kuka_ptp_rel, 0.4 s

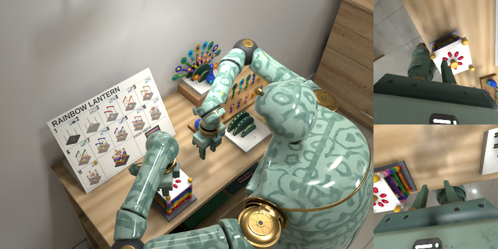R joints 114 20 -95 121 -114 100 -94, 382 -36 132, 0 0 -100, -30 -96 0, 40. L joints 106 49 -78 126 143 -124 -24, 413 184 180, 0 0 -100, 55 -83 0, 28. Torso joints 219. Base. Camera 55 659 1166, 33 -56 -76, -86 -51 0

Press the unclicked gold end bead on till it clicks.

R: PTP_REL {A1 0.00, A2 0.04, A3 0.01, A4 0.10, A5 -0.02, A6 -0.01, A7 0.07}
L: PTP_REL {A1 2.97, A2 -2.59, A3 -3.81, A4 -5.10, A5 -1.86, A6 2.50, A7 11.86}
